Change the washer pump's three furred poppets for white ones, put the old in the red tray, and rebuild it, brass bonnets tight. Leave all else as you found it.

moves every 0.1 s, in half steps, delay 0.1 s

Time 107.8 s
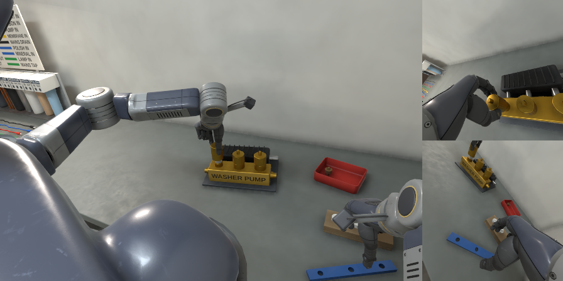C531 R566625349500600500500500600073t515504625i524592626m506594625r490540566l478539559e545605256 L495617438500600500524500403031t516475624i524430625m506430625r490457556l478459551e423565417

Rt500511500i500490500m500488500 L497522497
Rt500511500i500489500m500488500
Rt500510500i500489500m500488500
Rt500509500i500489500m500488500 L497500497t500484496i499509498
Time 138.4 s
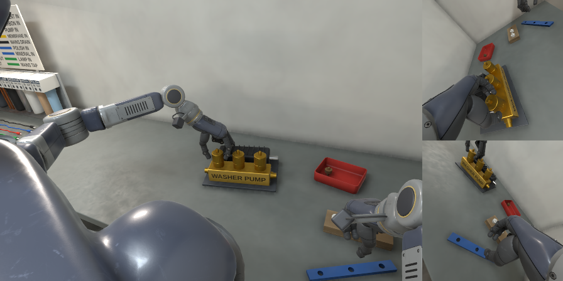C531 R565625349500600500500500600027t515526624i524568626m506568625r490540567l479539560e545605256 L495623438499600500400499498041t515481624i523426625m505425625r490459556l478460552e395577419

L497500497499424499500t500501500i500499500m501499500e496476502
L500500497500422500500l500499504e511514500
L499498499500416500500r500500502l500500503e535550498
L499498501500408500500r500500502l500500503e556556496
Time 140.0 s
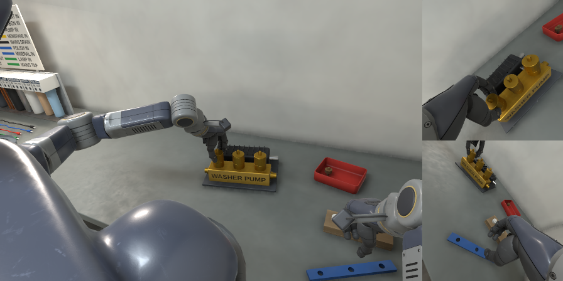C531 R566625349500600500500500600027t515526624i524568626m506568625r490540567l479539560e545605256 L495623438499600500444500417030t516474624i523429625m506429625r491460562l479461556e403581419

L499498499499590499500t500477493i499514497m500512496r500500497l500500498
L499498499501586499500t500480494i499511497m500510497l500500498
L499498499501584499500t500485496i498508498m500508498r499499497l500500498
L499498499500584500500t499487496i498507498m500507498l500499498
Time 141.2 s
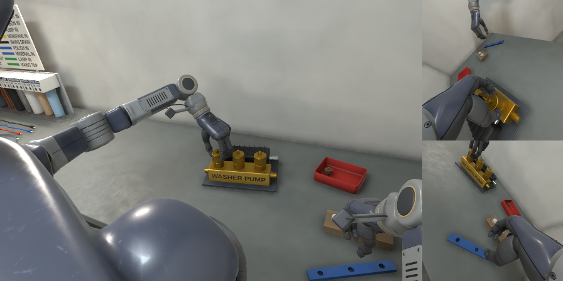C531 R566625349500600500499500600027t515526624i524568626m506568625r490540567l479539560e545605256 L495623438501600499423501563030t515476624i524431625m506430624r490458556l478459551e412582418

L500498497501494501500t500493499i500503500m500503500
L500498497501460501500t500501500i500499500m500499500e460506504
L498500496501424501500t500502500i500498500m500498500
L497500497500412500500t501502500i500497500m500497500
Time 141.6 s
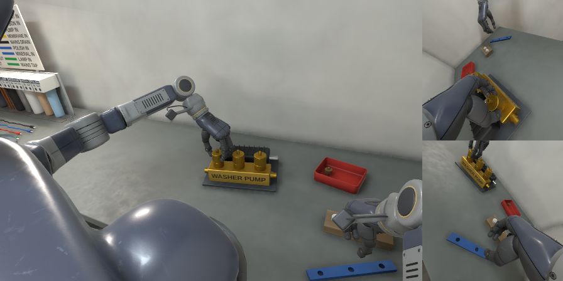C531 R566625349500600500500500600027t515526624i524568626m506568625r490540567l479539560e545605256 L495623438499600500411500546034t514478624i524430625m506429625r490458556l478459551e408582418

L499500499501412499500t501503500i500496500m500496500e439498500
L499500499501414499500
L497500497500416500500i500498500r500500503l500500502e479518493
L497500497499414499500t500501500i500498500r500501504l500501503e511556486
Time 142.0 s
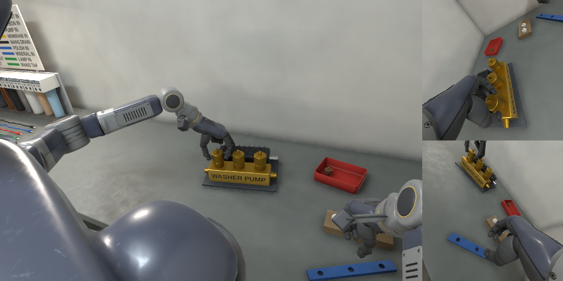C531 R566625349500600500500500600027t515526624i524568626m506568625r490540567l479539560e545605256 L495624438499600500402499481041t515481624i524426625m506425625r490458556l478459551e394583418

L499500499499408499500t500501500r500503504l501502506e531548488
L499500499500404500500m500499500r500501505
L499500499500404500500r500501504l500500503
L499502499499404501500t500491500i500508500m500508500r500500505l500500503e576488501
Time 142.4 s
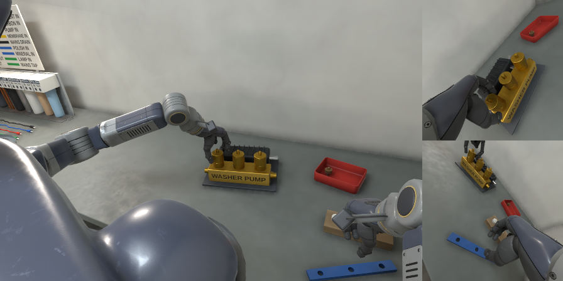C531 R566625349500600500500500600027t515526624i524568626m506568625r490540567l479539560e545605256 L495624438501600500437500422043t515482624i524424625m506424625r490460562l479461557e399591416

L497502500499402501500t501495500i499502500m500501500r500500503
L497500500501424501500t502482496i499508498m500507498r500499500l501500500
L497500497500464503500t503470490i498514496m500513495r500500497l501500497
L496500499500490503500t505461483i498520494m500519493r500500497
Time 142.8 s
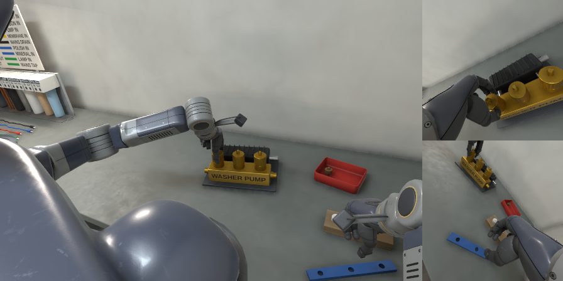C531 R566625349500600500500500600027t515526624i524568626m506568625r490540567l479539560e545605256 L495624438501600500493500400031t515474624i524429625m506428624r490459565l479460559e414590415

L494498500t505463484r500500497l500500498
L494498500500514500500t505462483i497521494m499521493r500500497l500500498
L496498502500542500500r500500497l500500498
L497498500500564500500r500500497l501499498e442500508
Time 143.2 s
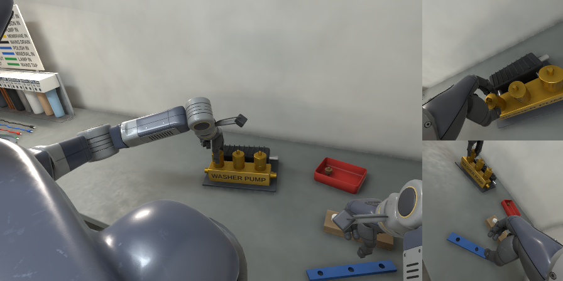C531 R566625349500600500500500600027t515526624i524568626m506568625r490540567l479539560e545605256 L495624438500600500485500401029t516473624i524430625m505430625r490460561l479460555e415590415

L496500499500570500500m501519493r500499497l500499498
L497498500500554500500t502463484i498519494m501517493l500499498
L499498499500526500500t499465485m501516493r500499498l500499498
Lt497466486i498519495m500515494
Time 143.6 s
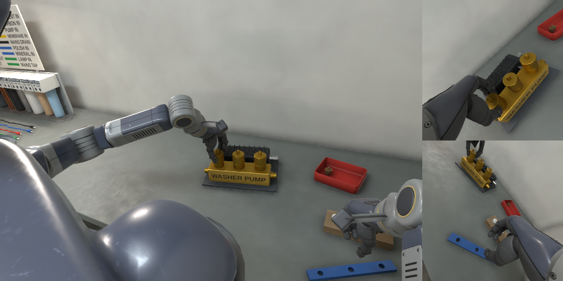C531 R565625349500600500499500600027t515526624i524568626m506568625r490540567l479539560e545605256 L495624438500600500446500416028t520474624i524430625m505431625r490459558l479459552e403590416

Lt496467487i498518495r499499499l500499499
Lt496468487i498517495m500514494
L500500497499516499500t495469487r499499499
L500500497499544499500t495469488i498516495m501514495r500499499
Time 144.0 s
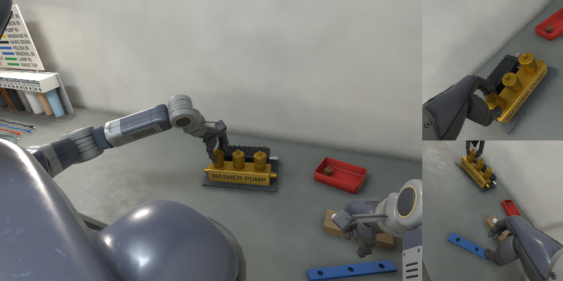C531 R566625349500600500500500600027t515526624i524568626m506568625r490540567l479539560e545605256 L495624438500600500444500417028t519474624i524430625m505431625r490458557l478458551e403590416

L499498499500562500500e465500499
L499498499500568500500i498516495
L500498497501554499500
L501498496501528499500t492468487i498517495
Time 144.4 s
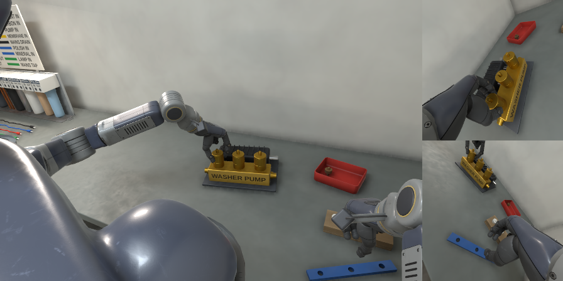C531 R565625349500600500499500600027t515526624i524568626m506568625r490540567l479539560e545605256 L495624438500600500414500449028t522474624i524430625m504432625r490457556l478458551e396591416

Lt489468486
hold
Lt489467486m501514494
Lt495483495i500508498m501508497
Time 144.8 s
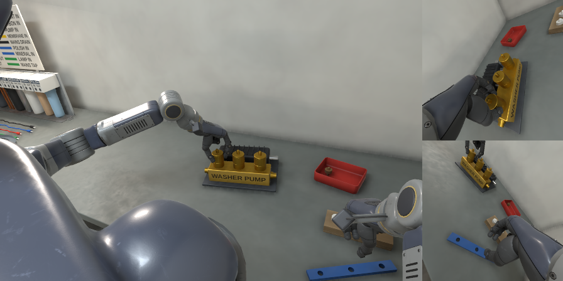C531 R566625349500600500500500600027t515526624i524568626m506568625r490540567l479539560e545605256 L495624438500600500411500454028t521474624i523431625m505431625r490457556l478458551e396591416

Lt502500500i500499500m500501500
L496500502500500500500t502502500i499497500m500499500
Lt501502500i499496500m500498500
Lt500503500i499496500m500497500
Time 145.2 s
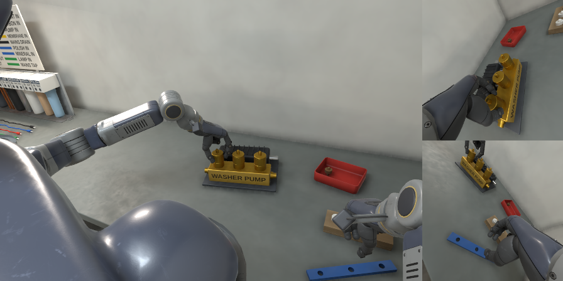C531 R566625349500600500500500600027t515526624i524568626m506568625r490540567l479539560e545605256 L495624438500600500411500455032t522476624i523429625m505429625r490457556l478458551e396591416

Lt498509500i500492501m500493500r500501502l500501501
L497498500500514500500t496509500i500494500m501493500r500503503l501502505
L497498500500542500500t495506500i501497500m501496500r500502506l500501503
L499488499500554500500t496501500i500501500m501500500r500501504l501502503e504490504
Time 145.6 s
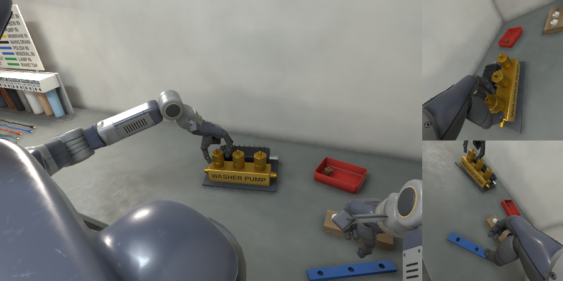C531 R566625349500600500500500600027t515526624i524568626m506568625r490540567l479539560e545605256 L495624438500600500407500463048t519484624i523422625m505422625r490460559l479460554e395591416

L499468499500548500500l501502503e511478508
L503450497500540500500i500501500r500500502e521472509
L511444494500538500500t499499500r500500502l500500502e534466511
L531456491500538500500r500500502
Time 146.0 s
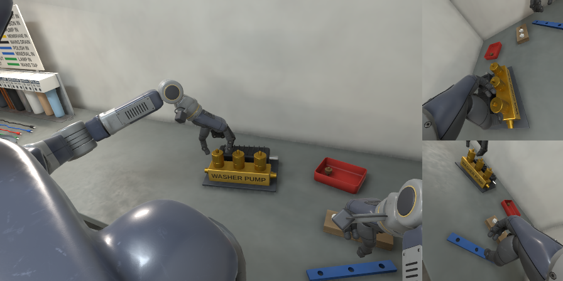C531 R566625349500600500500500600027t515526624i524568626m506568625r490540567l479539560e545605256 L496615437500600500400500501047t516484624i523423625m506422625r490460563l479462558e400585418

L552478486500538500500r500500502l500500501
L562500482500538500500r500500502l500500501
L558514483500536500500l500500501
L539528488501536499500
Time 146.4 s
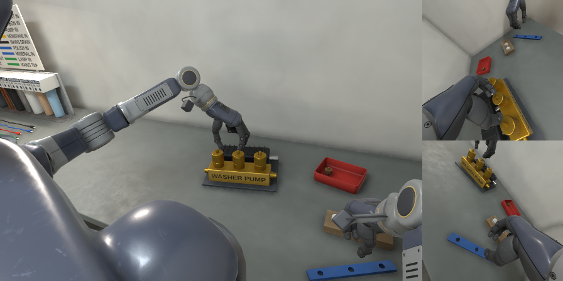C531 R566625349500600500500500600027t515526624i524568626m506568625r490540567l479539560e545605256 L508613434500600500404500527046t515484624i524423625m506422625r490460565l479461559e412582418

L514540494501538499500
L499544499500538500500t500492500i500508500m500508500
L496538502500536500500t500488500i500511500m500512500
L497526500501528499500t500489500i500511500m500511500
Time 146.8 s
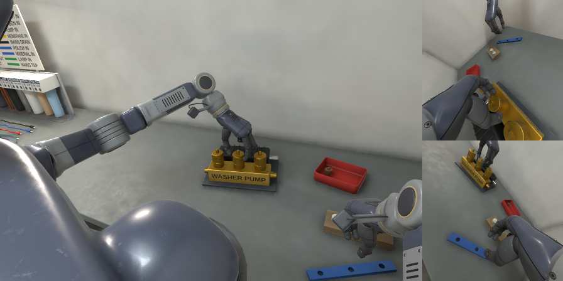C531 R566625349500600500500500600027t515526624i524568626m506568625r490540567l479539560e545605256 L511622434500600499415500553037t515480624i524428625m506427625r490460566l478461559e424583415

L497510497501514499500t500491498i500502499m500503498
L497504497t502475492i499508497m500509495r500499498l501499498
Lt504460483i498515494m500516492r500500497
Lt504461483i498517495m500517493r500500497l501499497
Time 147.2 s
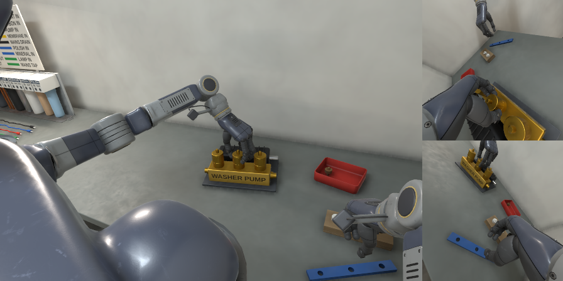C531 R566625349500600500499500600027t515526624i524568626m506568625r490540567l479539560e545605256 L511624434500600500421500561030t516476624i524432625m506431624r490460564l479461558e428583413

Lt504460482i497520494m499520492r500500497
Lr500500497l500500498
L500502497500486500500r500500497l500500498
L499502499500464500500t503461483i498519494r500500497l500500498e463514512
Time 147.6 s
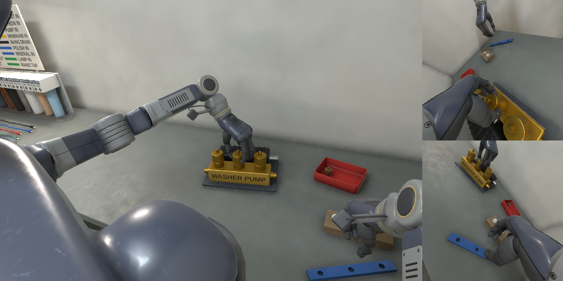C531 R566625349500600500499500600027t515526624i524568626m506568625r490540567l479539560e545605256 L511624434500600500420500560029t516475624i523433625m505431624r490460561l479460555e428583413

L499502499500450500500t504463484i498517494m500518493r500499497l500499498
L500500500500444500500t506465486i497515495m500518494l500499498
L500500500501436499500t509467488i497513496m500517494r500499498l500499498
L500500503501422499500t513469489i497511497m500516494
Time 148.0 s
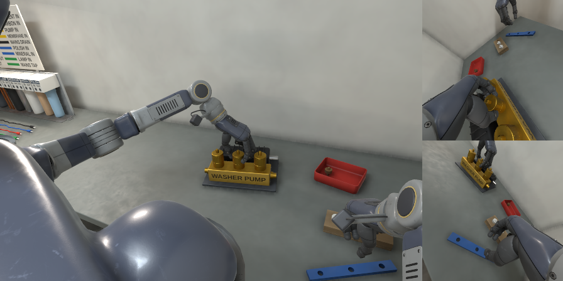C531 R565625348500600500500500600027t515526624i524568626m506568625r490540567l479539560e545605256 L511624433499600500404499528028t507475623i525435624m506430625r490459558l479459552e418586415

L499500504500414500500t515470490i497510497r499499499l500499499
L499500504500410500500t515472491i497509497m499515495
L497500500501410499500t510473491i497511497r500498499
L497500497501410499500t505470490i497514496
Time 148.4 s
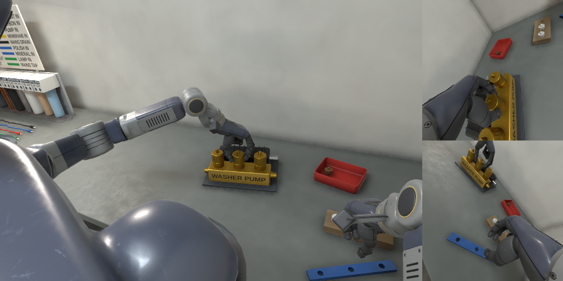C531 R566625349500600500500500600027t515526624i524568626m506568625r490540567l479539560e545605256 L511624434499600500409499458029t518475624i524431625m506431625r490458556l478458551e411587417

L498502496499406499500t503466487i497518495m500517494
L498502496500400500500t503463485i497520494m500519493e562488490
L498502496500396500500t503463484
L497502497500392500500e591482474
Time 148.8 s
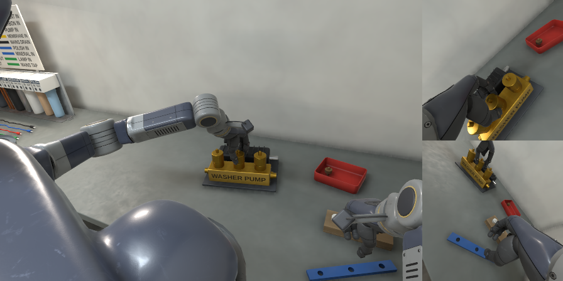C531 R566625349500600500500500600027t515526624i524568626m506568625r490540567l479539560e545605256 L511624434500600500453500412029t518475624i523431625m505431625r490457556l478458551e418586415

L497502497500392500500t502464485m500518493
L497502497501394501500
L497502497500400500500t501465486i498519494
L497502497500412500500t501466486i498518494m500517493
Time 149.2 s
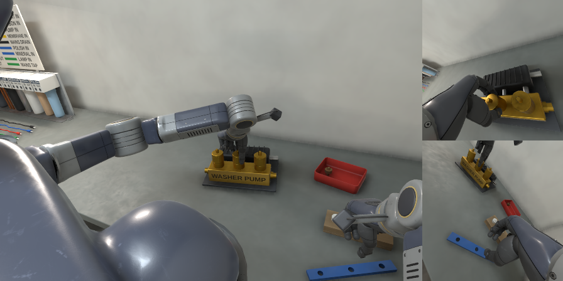C531 R566625349500600500500500600027t515526624i524568626m506568625r490540567l479539560e545605256 L512624434500600500531500405029t518475624i523431625m505431625r490457556l478458551e439583408

L496502496500444500500t501467488m500516494
Lt502468488i497517495
L494502497t501469488m501516494
L494502497500498500500i497516495
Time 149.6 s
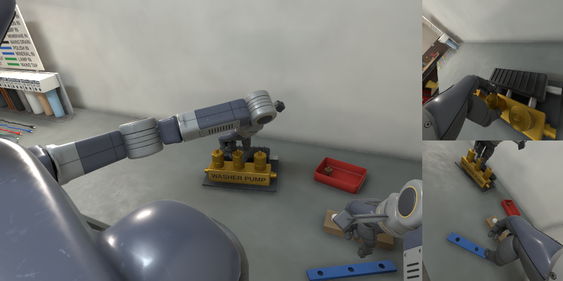C531 R566625349500600500499500600027t515526624i524568626m506568625r490540567l479539560e545605256 L512624434500600500560500420029t517475624i524431625m505431625r490457556l478458551e451580399

Le504492498
hold
Lt501468488i498517495
Lt500473491i498514496m500513495
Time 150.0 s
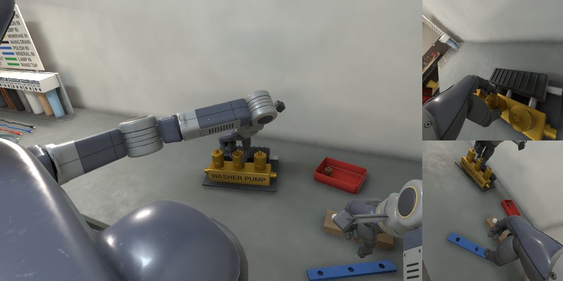C531 R566625349500600500500500600027t515526624i524568626m506568625r490540567l479539560e545605256 L512624434499600500561500420029t517475624i525431625m506431625r490457556l478458551e451579399

Lt500490498i499505499m500505499
L497502497501498499500t500501500i499499500m500499500
Lt500502500i499498500m500498500
L496502499501502499500t500503500i499497500m500497500
L497500500500534497500t500504500i500497500m500497500
L497498500499570499500t499506500i500495500m500495500r500501502l500500502
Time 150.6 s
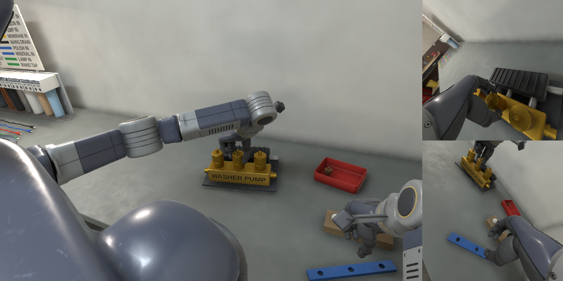C531 R566625349500600500500500600027t515526624i524568626m506568625r490540567l479539560e545605256 L512624434500600500561500420035t517478624i524428625m506428625r490457556l478458551e451579400

L494496500500590500500t498504500r500502506l500502505
L496496499501600499500i500499500m500499500r500501504l500501503e408514550
L499496499500604497500t499500500r500503504l501502505
L497496497499606499500r500502504e406510534
